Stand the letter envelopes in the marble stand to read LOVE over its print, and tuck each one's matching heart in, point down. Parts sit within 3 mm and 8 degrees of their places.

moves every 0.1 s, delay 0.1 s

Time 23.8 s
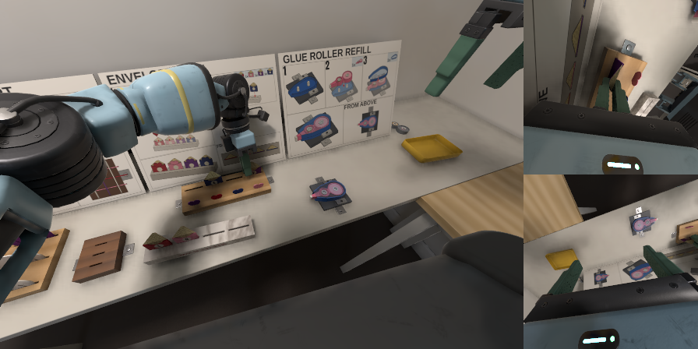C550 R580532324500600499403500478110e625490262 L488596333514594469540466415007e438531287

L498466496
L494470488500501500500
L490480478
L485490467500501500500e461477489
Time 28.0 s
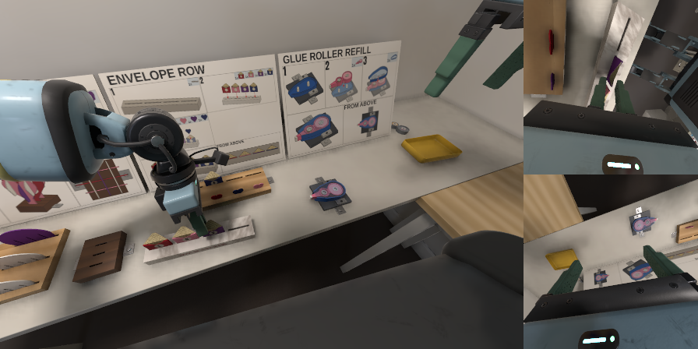C550 R580532324500600499403500478110e625490262 L465589290513594469534466412017e395514270

L494478525
L494489535500499500500
L493498544499498500500
L492500549500497500500
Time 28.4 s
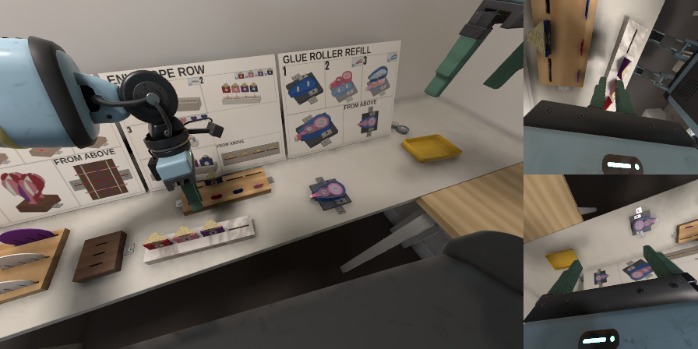C550 R580532324500600499403500478110e625490262 L463583302513594469535466413017e397513271

L491501549e521509515
L492501547500498501500e526509516
L494504539500498501500e524510514
L496508528
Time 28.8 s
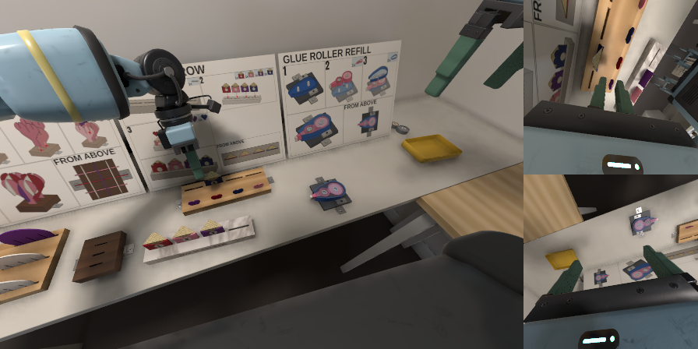C550 R580532324501600499403500478110e625490262 L460583322514594468538465414017e406517277

L498512514
L500514503
L501510500
L501504500500499500500
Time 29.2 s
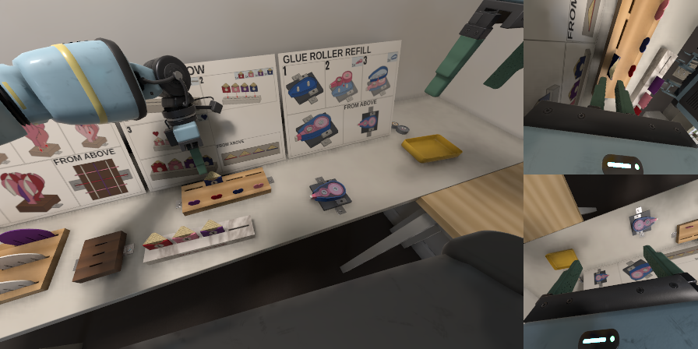C550 R580532324500600499403500478110e625490262 L459588328514594469539466414017e411522280

hold
hold
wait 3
L500505498
L501510495501500501500
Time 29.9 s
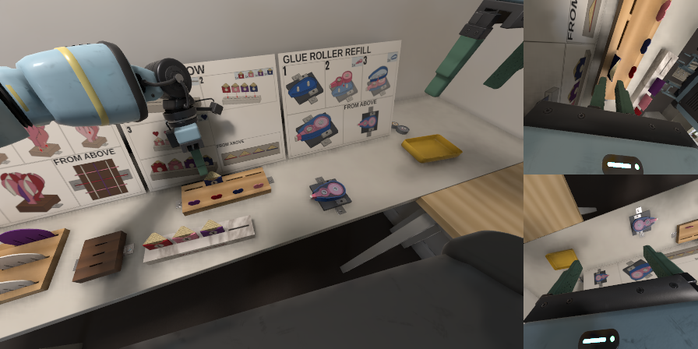C550 R580532324500600499403500478110e625490262 L459588328514594469539466415017e411523280

L502515494
L502516495
L502515495
L502511496
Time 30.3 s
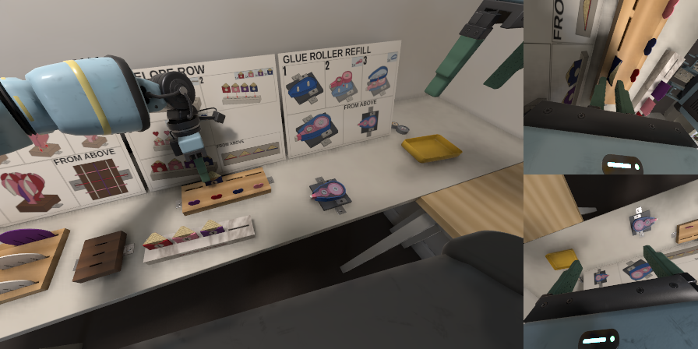C550 R580532324500600499403500478110e625490262 L460594325513594470540467414017e410524280

L501506498
hold
hold
L500500500500500500489
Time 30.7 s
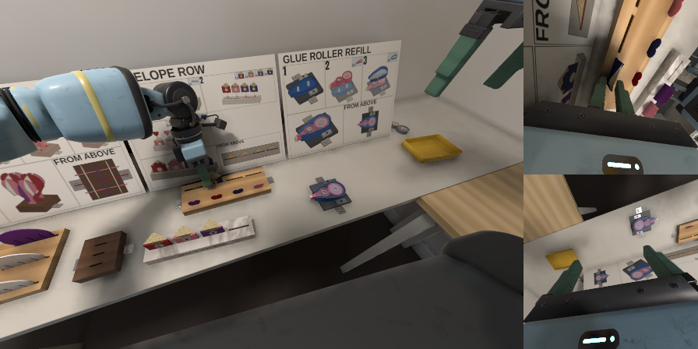C550 R580532324500600499403500478110e625490262 L461597324513594470540467414017e410526280

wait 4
L500500500500500500497
hold
hold
L500493500
